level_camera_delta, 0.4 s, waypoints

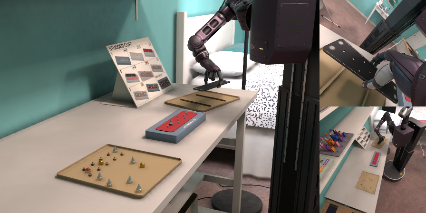R 240 385 1715, -1 100 -1, 76 0 -65, 53, tips 13 5 105, 20 70 106, 5 70 105, -8 34 49, -18 34 45. Base. Camera 475, 0 27 96, 100 0 0

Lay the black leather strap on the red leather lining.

R519495488498478501486t500507500i500497500m500497499r500500500l500500500 B500500500
